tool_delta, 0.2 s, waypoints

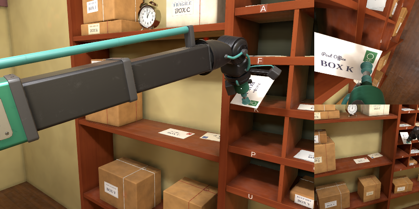R 265 138 742, 41 79 46, -16 56 -82, 0. Camera 1314, 0 19 98, 100 1 0

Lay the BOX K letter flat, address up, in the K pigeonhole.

R528469531492492489500
